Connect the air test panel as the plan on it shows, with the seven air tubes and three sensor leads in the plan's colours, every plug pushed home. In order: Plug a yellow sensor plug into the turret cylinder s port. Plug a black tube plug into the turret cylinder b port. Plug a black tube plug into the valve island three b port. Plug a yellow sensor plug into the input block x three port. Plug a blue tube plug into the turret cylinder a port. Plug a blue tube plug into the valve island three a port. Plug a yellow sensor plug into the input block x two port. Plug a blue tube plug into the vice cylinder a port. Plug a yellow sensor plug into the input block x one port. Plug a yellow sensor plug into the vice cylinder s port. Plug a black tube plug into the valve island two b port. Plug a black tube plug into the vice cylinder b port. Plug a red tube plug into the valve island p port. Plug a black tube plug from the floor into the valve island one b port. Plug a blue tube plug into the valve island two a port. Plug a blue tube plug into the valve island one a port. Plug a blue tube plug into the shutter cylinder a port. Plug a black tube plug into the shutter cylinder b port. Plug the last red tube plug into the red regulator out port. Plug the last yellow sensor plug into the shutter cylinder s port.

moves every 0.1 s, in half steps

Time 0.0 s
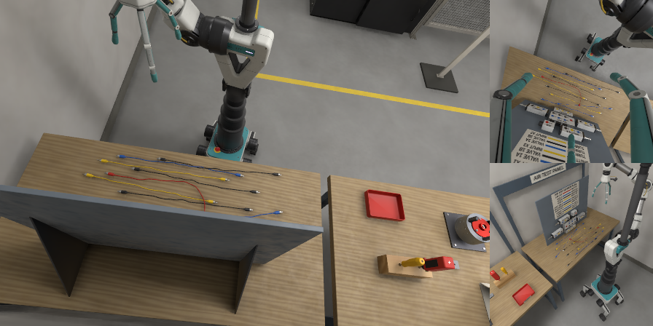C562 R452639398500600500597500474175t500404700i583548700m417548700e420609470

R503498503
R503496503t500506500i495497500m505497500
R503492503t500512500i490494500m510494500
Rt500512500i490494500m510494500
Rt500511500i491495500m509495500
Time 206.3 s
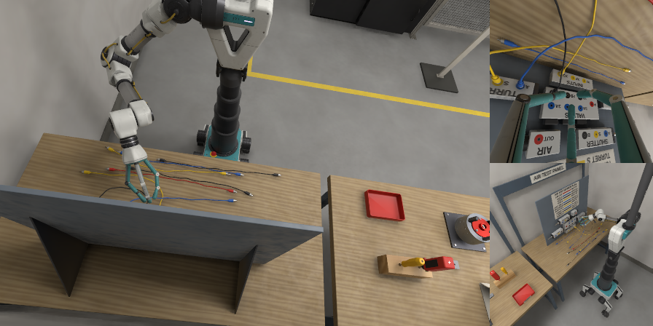C562 R445750331533561428592462510025t500481699i517510700m484510699e396721471

R579506513502454501500
R579508513503454503500
R580508512503454503500
R580508512503452503500
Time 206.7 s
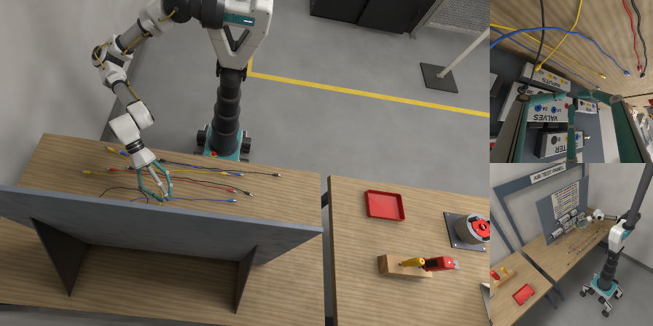C562 R457751334548562438588463531025t500481699i517510700m484510699e391715464

R582508512503452503500
R582506512501454504500
R582506512501454504500e517500441
R584506511501454504500e524506439
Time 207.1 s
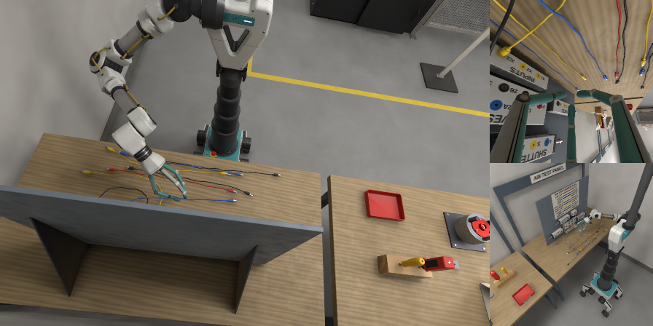C562 R474753337563564456575464556025t500481699i517510700m484510699e392713454

R584508511501452504500
R584508511501454504500
R584508511501454504500
R589512512501454504500
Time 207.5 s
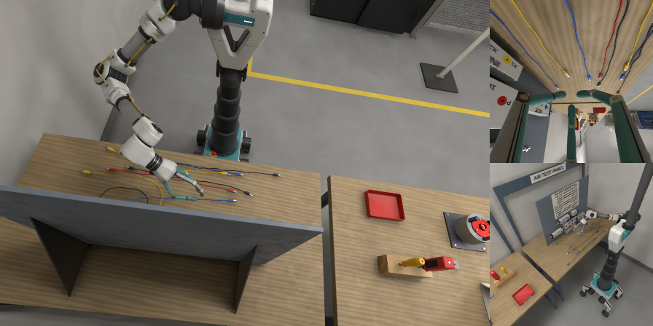C562 R487755339570566473560465572025t500481699i517510700m484510699e398714442

R595522512499454504500
R601534513499454504500
R604552514499460504500
R602566517499468502500
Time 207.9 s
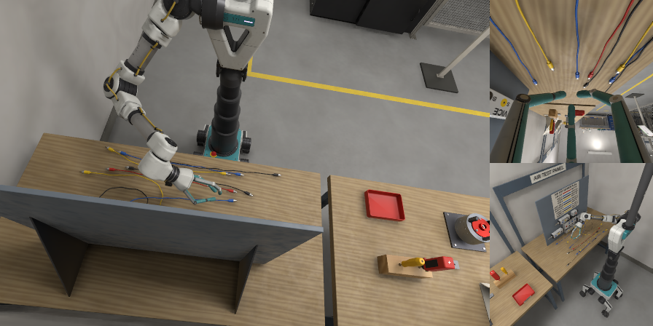C562 R504761342574567493539466586025t500481699i517510700m484510699e409717430

R588572517499478502500
R571568515
R549554511
R531538508
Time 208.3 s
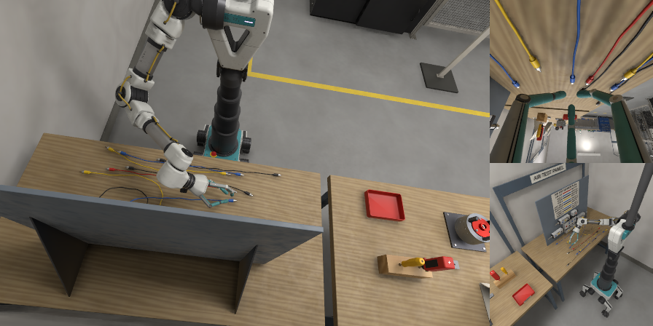C562 R517773345574568500531467589025t500481699i517510700m484510699e418722426

R516520504500500500500
R509508502
R504502501
hold
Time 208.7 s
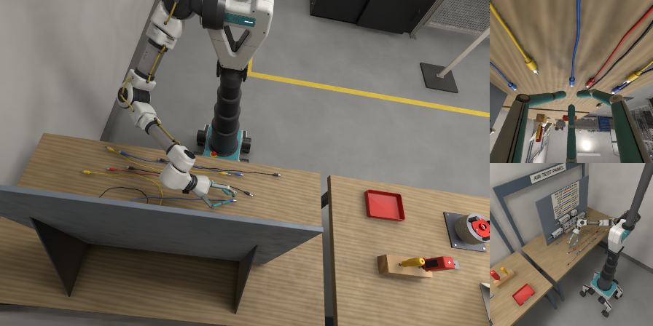C562 R519776345574568500530467589025t500481699i517510700m484510699e420723426

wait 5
R501498502
hold
hold
hold
R507512504t500502500i497498500m502499500
R513528502t500503499i495497498m504498499
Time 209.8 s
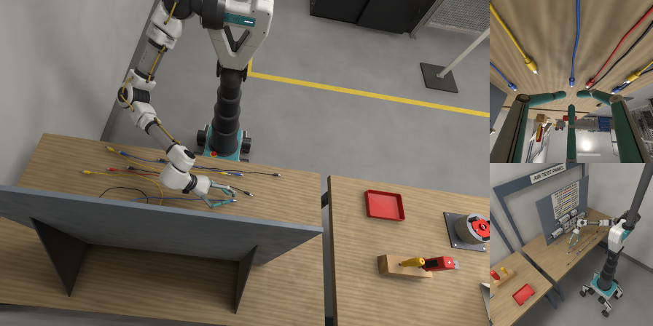C562 R519776345574568500531467589025t500481699i517510700m484510699e420723426

R518546503501500502500t500512496i485491494m514491495
R515552502t500502500i497499500m502499500
R511546503t500507498i491495497m508495497
R507534502t500495502i508504503m493504503
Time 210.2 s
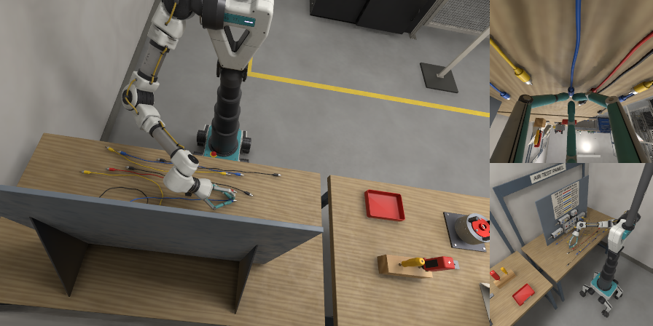C562 R521785346573568500531467589006t500488698i507504697m492505697e424725426

R503518503t500496502
R504512505t500494503i510504504
hold
R503504503t500497501
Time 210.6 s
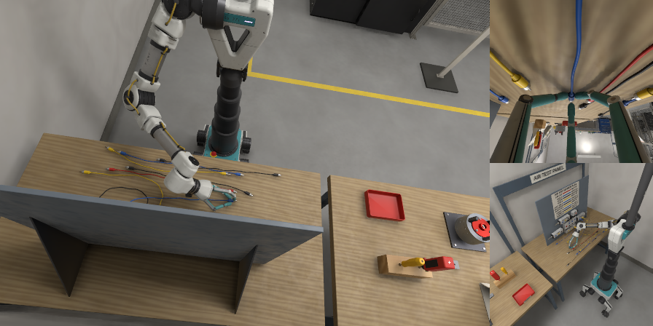C562 R521787345573568500531467589017t500486699i512508699m486508699e425726426

hold
Rt500496501i504501501
hold
Rt500495501i505501501
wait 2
Rt500494502i506501502
hold
Rt500513498i483489493
hold
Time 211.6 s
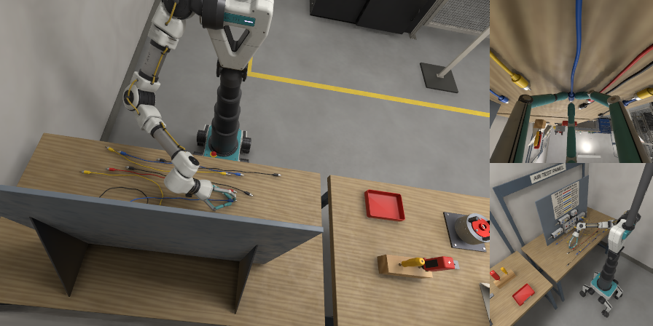C562 R521787345573568500531467589015t500487699i511507699m486508699e425726426

Ri486491493
Rt500508498i493487495
Ri497486497
Ri499487498
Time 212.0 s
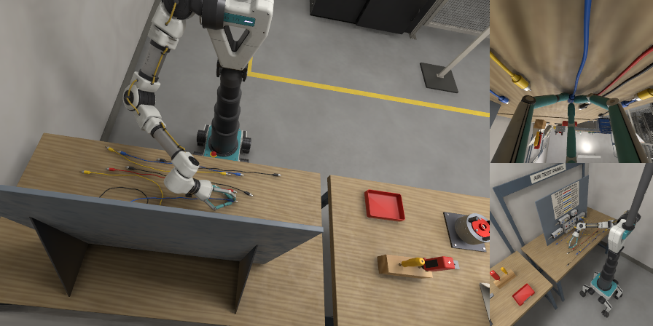C562 R521787345573568499531467589012t500489700i505509697m486508699e425726426

Rt500509497i499487498
hold
Rt500510497i495488496
hold
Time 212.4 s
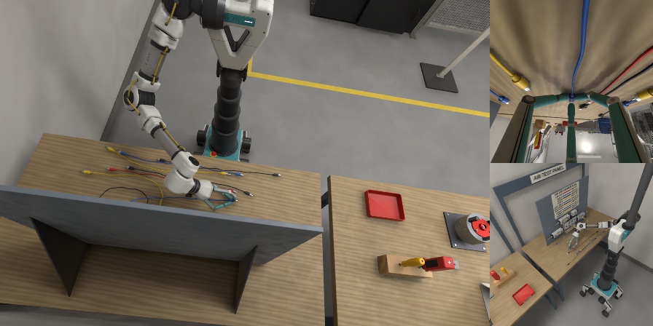C562 R521787345573568499531467589013t500490699i509508698m486508699e425726426

hold
R504498505
R504492505
R501476504500502500500
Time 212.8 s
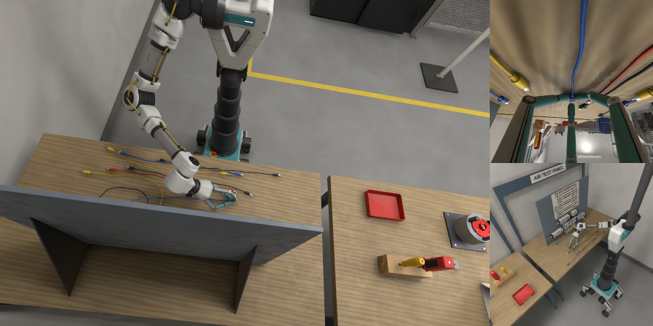C562 R521787346573568500531467589013t500490699i510508698m486508699e425726426

R498456501500508500500
R489432499500518500500
R482414497500530500500
R478400496500538500500
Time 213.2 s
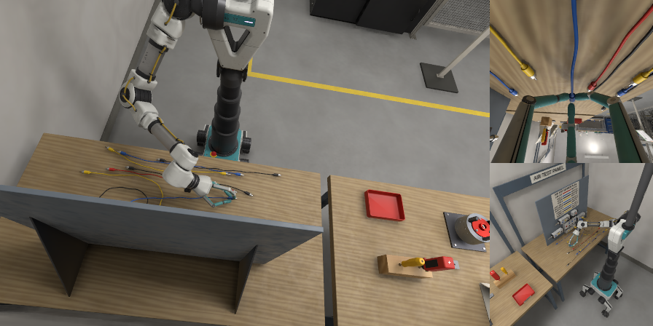C562 R519778345573568493539467586013t500490699i510508698m486508699e420725429

R474396495502544499500
R470404496502544499500
R463414494501544498500
R455428494499544498500
